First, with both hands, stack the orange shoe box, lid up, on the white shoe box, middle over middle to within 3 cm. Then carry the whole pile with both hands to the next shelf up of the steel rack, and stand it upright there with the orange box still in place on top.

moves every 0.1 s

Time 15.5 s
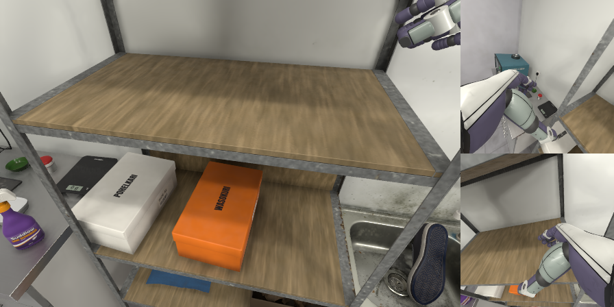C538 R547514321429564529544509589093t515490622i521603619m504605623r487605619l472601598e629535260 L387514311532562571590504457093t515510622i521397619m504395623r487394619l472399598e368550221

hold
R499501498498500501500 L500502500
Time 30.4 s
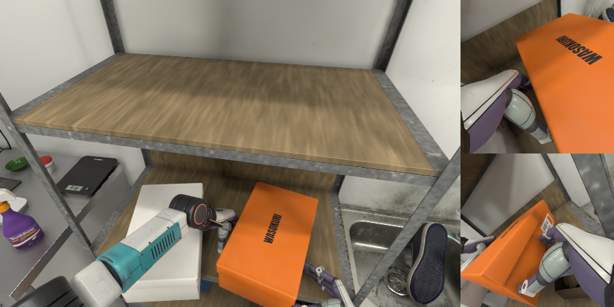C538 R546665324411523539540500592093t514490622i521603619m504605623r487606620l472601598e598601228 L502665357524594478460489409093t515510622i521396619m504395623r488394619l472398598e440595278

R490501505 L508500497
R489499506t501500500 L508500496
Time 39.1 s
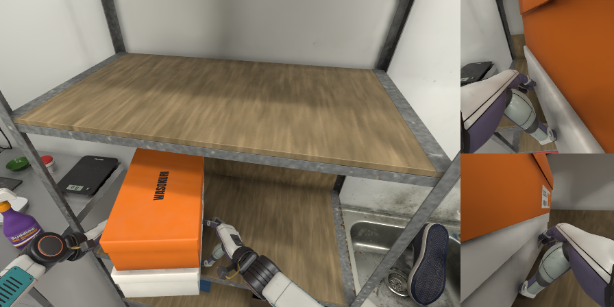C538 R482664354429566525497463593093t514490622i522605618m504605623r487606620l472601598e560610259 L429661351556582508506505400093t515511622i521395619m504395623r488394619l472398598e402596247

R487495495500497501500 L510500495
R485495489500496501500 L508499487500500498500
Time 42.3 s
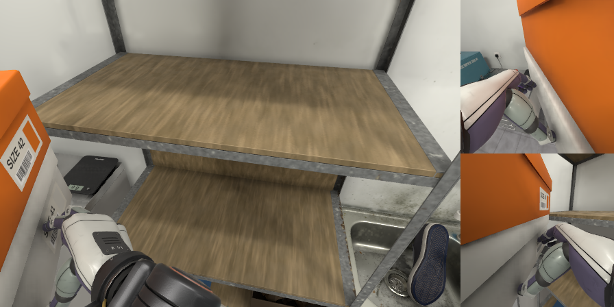C538 R441578292424564504473463589093t515489622i520598620m504605623r487606620l472601598e546611257 L391575275550584522534505406093t513511622i520398619m504395623r488394619l472398598e398575172

R489456494500503501500e464486527 L506458512501509499500
R490456495500503501500t515506501e471477542 L507459515501509499500t515492501i510514503
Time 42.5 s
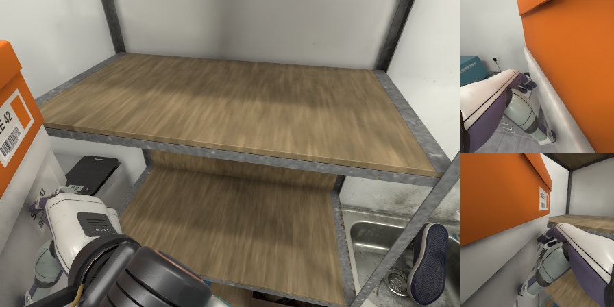C538 R440568293424564507477462590093t514489622i520598620m504605623r487606620l472601598e539608263 L390566277551584521530506405093t513511622i520398619m504395623r488394619l472398598e391571177

R492458499499503501500i508491502e474471545 L510460519500510499500
R495461501499504501500e477467544 L512462522500511499500
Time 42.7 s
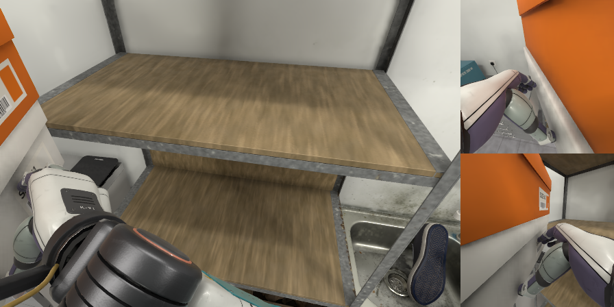C538 R440559294424564510481463591093t514489622i520598620m504605623r487606620l472601598e534603272 L389557281552584518525505403093t513511622i520398619m504395623r488394619l472398598e384566183

R498465504500505500500e482465543 L516465525500511499500t516492501
R501470508500506500500e490464540 L520471530500511498500
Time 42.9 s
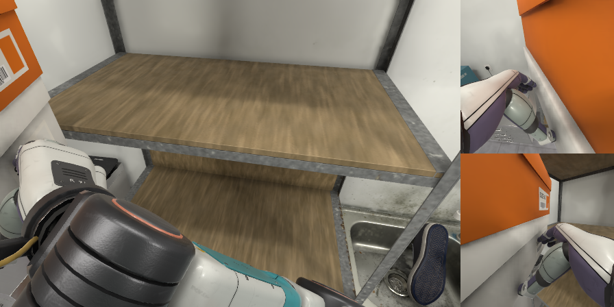C538 R442551296425564515486463592093t514489622i520598620m504605623r487606620l472601598e531595282 L390549286553583515519505402093t513511622i520398619m504395623r488394619l472398598e378560190

R506477513500506500500t516506501i509490502e501465537 L525479535501512498500
R510487518500506499500e513469533 L529488539501512498500
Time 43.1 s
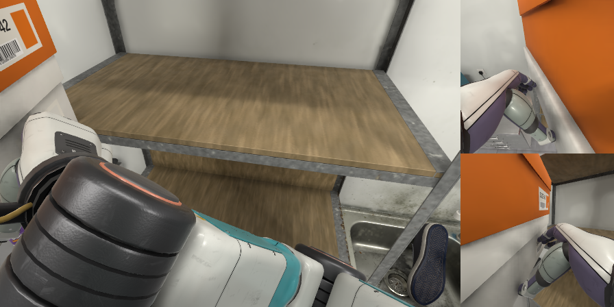C538 R445546300426564520492463592093t514489622i520598620m504605623r487606620l472601598e532588290 L393544293555583512513505401093t513510622i520398619m504395623r488394619l472398598e373554197

R512495520500506499500t516505501e521473528 L533495540500511498500t517493501
R513500520500506500500e523483518 L534500538500511498500i511514503
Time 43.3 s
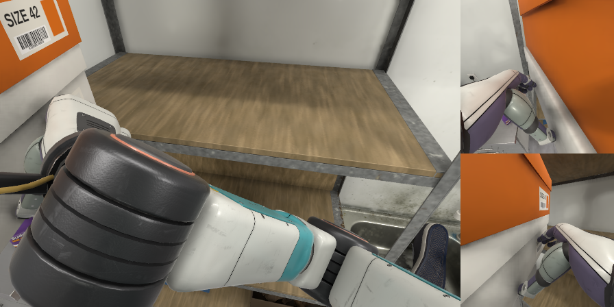C538 R449544305428565525498463593093t514489622i520598620m504605623r487606620l472601598e537582296 L397542302556582508506505400093t513511622i520398619m504395623r488394619l472398598e369548204

R514502521500505500500e522494508 L536503536501510498500t518493501
R515502522500503500500t517506501 L537503536501509498500t518493501
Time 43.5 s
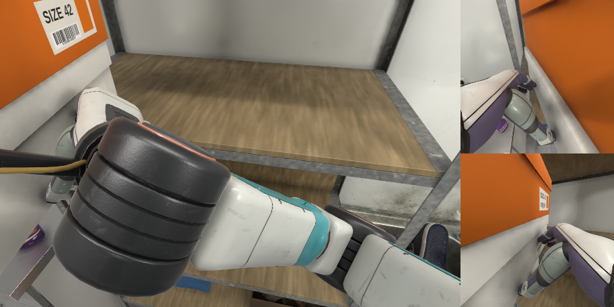C538 R455545310430565529504463593093t514489622i520598620m504605623r487606620l472601598e542580298 L402543310558582505501505400093t513511622i520398619m504395623r488394619l472398598e367542210

R515502523500503500500i509490502 L538502535500509499500
R516503524500503500500 L539502534500508499500t518493501i511514503
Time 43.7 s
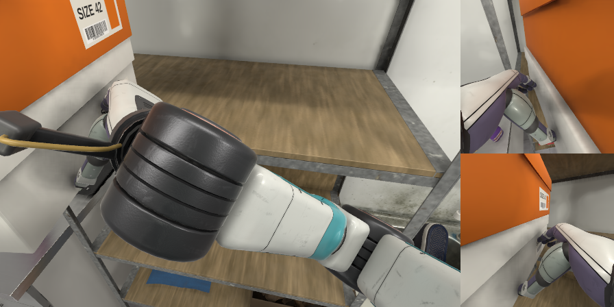C538 R460545316431565532508463592093t514489622i520598620m504605623r487606620l472601598e548581298 L407543319558581502496505400093t514511622i521398619m504395623r488394619l472398598e366535217

R517502524500502500500 L540502533500507499500t519493501
R517501524500501501500i510490502e521506495 L541501532500507500500
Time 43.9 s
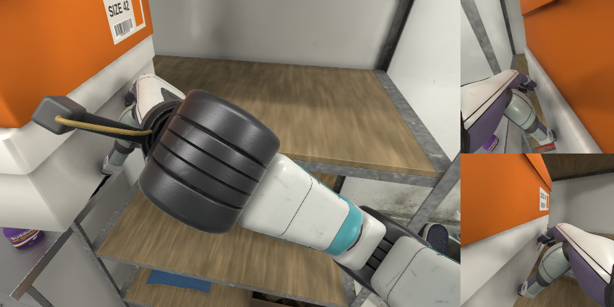C538 R466545322432565534511463592093t514489622i520598620m504605623r487606620l472601598e554581297 L413543326559581500493505400093t514511622i521398619m504395623r488394619l472398598e366528225

R518501525500501502500 L541500531500507500500
R518501525501500502500 L542500531500506500500i511514503
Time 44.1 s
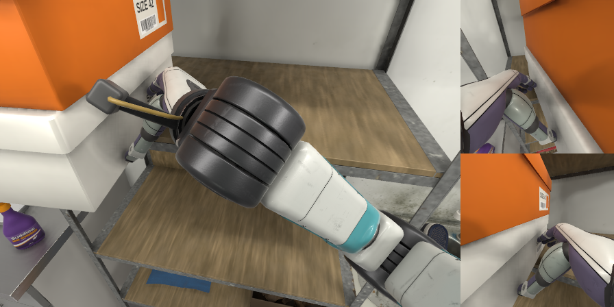C538 R472545328432564536514463592093t515489622i521598621m504605623r487606620l472601598e559583296 L419543334558581498489505401093t515511622i521398619m504395623r488394619l472398598e367521233

R519500526501500501500 L543500530500505501500t518493501
R519499526501500502500 L544499529500505501500
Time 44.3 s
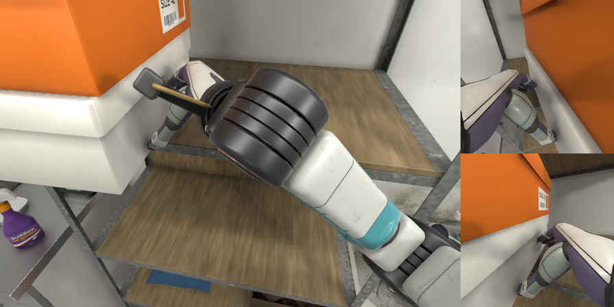C538 R478545334433564538516463591093t515489622i521598621m504605623r487606620l472601598e565583294 L425543341557582497487505401093t515511622i522399620m504395623r488394619l472398598e369514241

R519499526 L544499529500505501500
R519499526501499502500e525496495 L544499528500505501500
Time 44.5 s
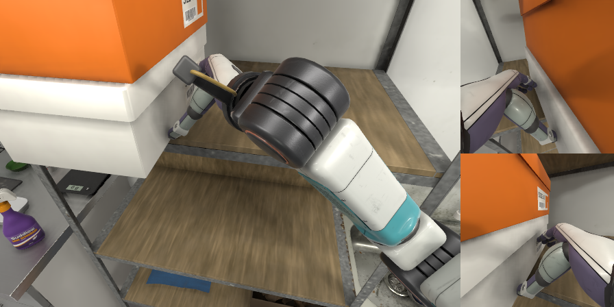C538 R485545341432563539517463591093t516488622i522597621m504605623r487606620l472601598e572583293 L432543349556583496486505401093t515511622i522399620m504395623r488394619l472398598e373509250

R520499526t514507501 L545498528500505501500e524478540
R520499526500499503500t514507501 L546498527500505501500e528477540
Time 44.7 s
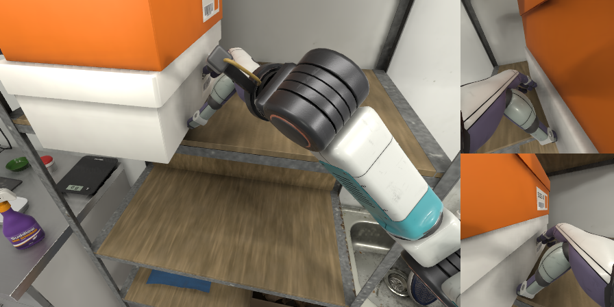C538 R491544347432562540519463591093t517488622i522597621m504605623r487606620l472601598e578581291 L439542356555583495484505401093t515512622i522399620m504395623r488394619l472398598e377505258

R520500526501499503500t513507501 L546498527501505502500
R519500526501499502500i507491502 L545500527500505502500
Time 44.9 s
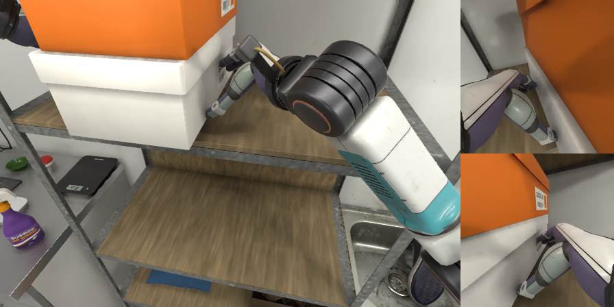C538 R498544353431560540520463591093t516488622i523597621m504605623r487606620l472601598e583580289 L445541363554584495482506402093t515512622i522399620m504395623r488394619l472398598e383501266

R518501525501499502500t512507501 L544501526500505501500
R516502524501499502500i507492501 L542502524500504501500i509513503
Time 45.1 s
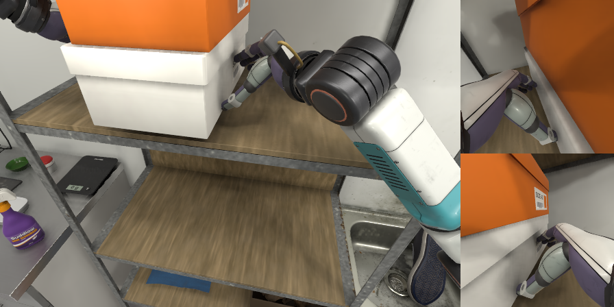C538 R504543359431559541522463590093t517488622i522597621m504605623r487606620l472601598e588579288 L452542370553585495481506402093t516512622i522399620m504395623r488394619l472398598e389500273

R512504520501499502500i506492501 L538503519500504501500
R505505512t511507501i506493501 L531505511t516492501
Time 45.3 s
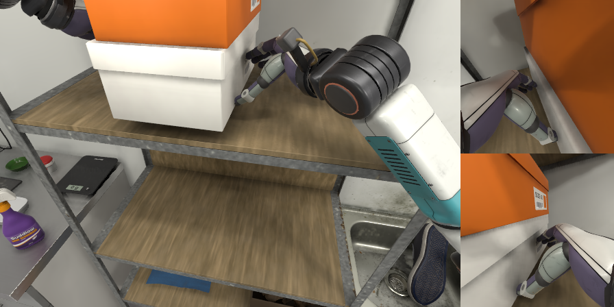C538 R509544364430559542523463590093t517488622i523597621m504605623r487606620l472601598e590579286 L457542375551586494480506402093t516512622i522399620m504395623r488394619l472398598e394499279

R497509506 L523508503
R491512501i506492502 L517510498i508512502
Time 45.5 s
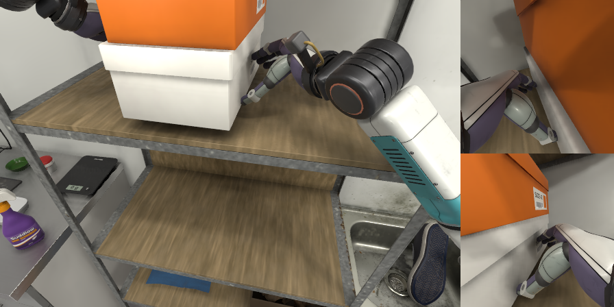C538 R512546366430558542523463590093t516488622i522598620m504605623r487606620l472601598e592579285 L459544377551586494479506402093t516511622i522399620m504395623r488394619l472398598e396500281

R489513499t510507501i505491502 L514513495
R489513498 L514514494
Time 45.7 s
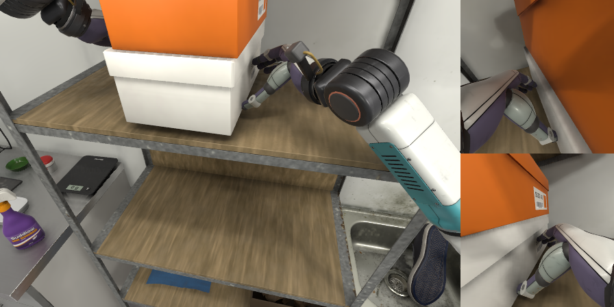C538 R512549366430558542523463590093t516489622i522598621m504605623r487606620l472601598e592581283 L459546378551586495480506402093t516511622i522399620m504395623r488394619l472398598e396501282

R489510497 L515511494t515492501
R489505497t510507501 Li507513503
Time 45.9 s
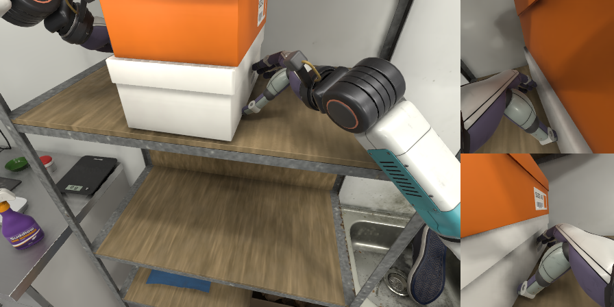C538 R512551366430558542523463590093t515489622i522598621m504605623r487606620l472601598e592582282 L460549378551586495480506402093t516511622i522399619m504395623r488394619l472398598e396502282

Ri505491502 L513502495499503500500i507514503
Lt514492501
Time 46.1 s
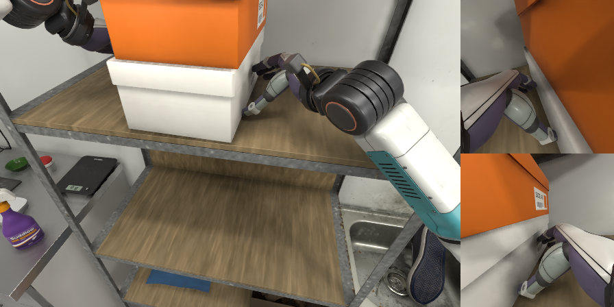C538 R512551366430558542523463590093t515489622i522598620m504605623r487606620l472601598e592582282 L459549378551586495480506402093t516511622i522399620m504395623r488394619l472398598e396502282

L513501495i507513503
hold
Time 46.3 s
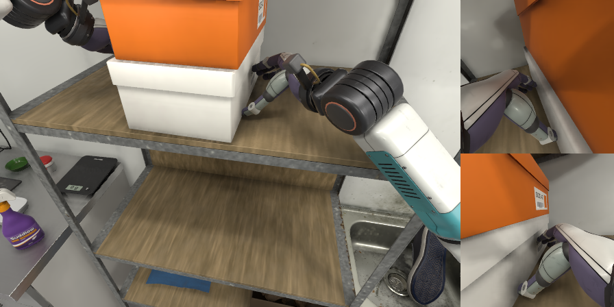C538 R512551366430558542523463590093t515489622i522599620m504605623r487606620l472601598e592582282 L459549378551586495480506402093t516511622i522398619m504395623r488394619l472398598e396502282

R490500497 L512501495
R495500496 L507501496t513493501i506513503
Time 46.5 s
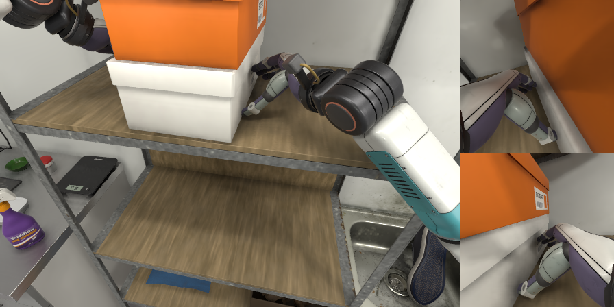C538 R512551366430558542523463590093t515490622i522599620m504605623r487606620l472601598e592582282 L459549378551586495479506402093t516511622i522398620m504395623r488394619l472398598e396502282

R502500495e508497496 L503501497
R507500495e512496494 L497500499
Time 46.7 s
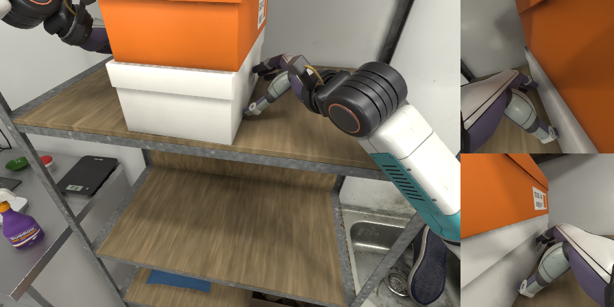C538 R513552365430558542522462590093t519491622i524595621m504605623r487606620l472601598e594582281 L459549378551586494478506403093t520509622i525403621m504395623r488394619l472398598e396503282

R510500495t506504501i502495501e512496493 L492500500t507494501i504508501
R512500495t502503501i499501500 L488499500t503497501i500501500
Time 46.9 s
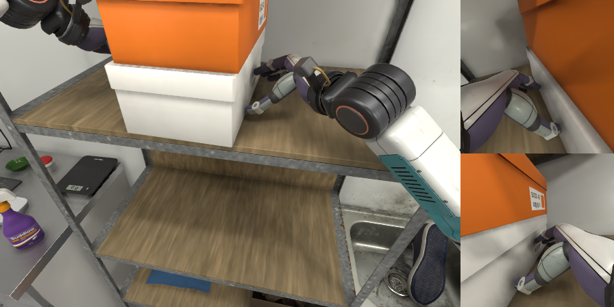C538 R515552365430558541522462590088t524495622i526590622m504605623r487606620l472601598e596581280 L457549378551586493477506403087t527505623i528410622m504395623r488394619l472398598e395504282

R512499494500501500500t493497500i496511498 L485495497500499502500t492503500i497490498
R512498491501502499500t491495500i496512497 L483489490500498505500t489506499i495488497
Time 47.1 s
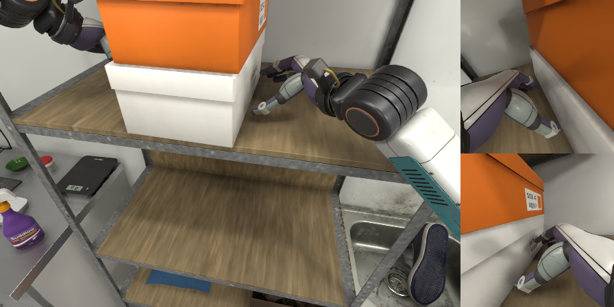C538 R518552363430558541522462590090t523495623i525593622m504605623r487606620l472601598e599581277 L454549377550586493478505403088t526504623i527408622m504395623r488394619l472398598e394504281

R512497487502504499500t492495499i497510497 L481482483499497508500t489505499i495489497
R512497484502505498500 L479476476499495510500i496494498
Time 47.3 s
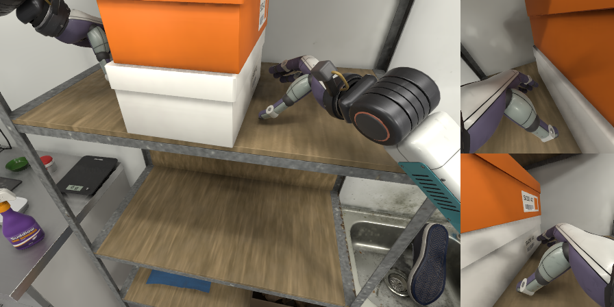C538 R520551361431558544524461589093t517491623i522601620m504605623r487606620l472601598e601581275 L449545374546589494480504402093t518508622i524399620m504395623r488394619l472398598e392500277

R512497483502506497500i499502499 L477473473499495511500
R514497484502506497500 L474474473499495511500t499501500
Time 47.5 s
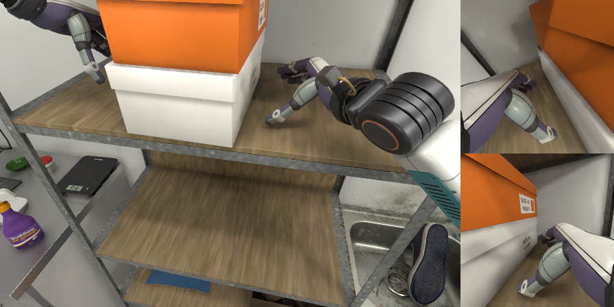C538 R523551358435558548528459587093t516490622i522603619m504605623r487606620l472601598e602581273 L444539368538592495484502401093t515509622i522397619m504395623r488394619l472398598e390494271

R516497486501505496500 L473479475499496510500
R519498490500504495500 L473486480500498506500
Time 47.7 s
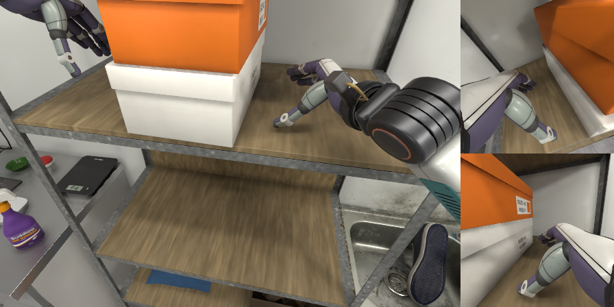C538 R527550355438560551530457585093t515490622i521603619m504605623r487606620l472601598e605581271 L438535363531595496487500401093t515510622i522397619m504395623r488394619l472398598e388490264

R521500493500503495500 L475494487502500502500
R518500497500502497500 L480500494502502499500
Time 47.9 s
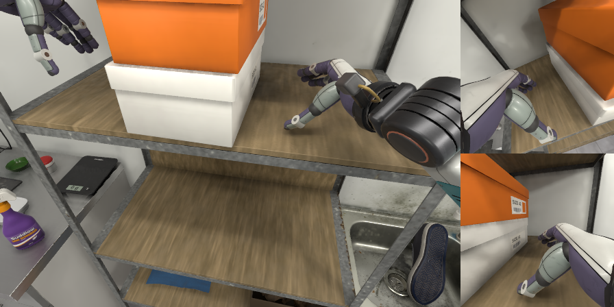C538 R532550353442562553530456584093t515490622i521603619m504605623r487606620l472601598e608579268 L432533360530595498488502401093t515510622i522397619m504395623r488394619l472398598e385490260

R514500499499501498500 L486504498502502498500
L493503500
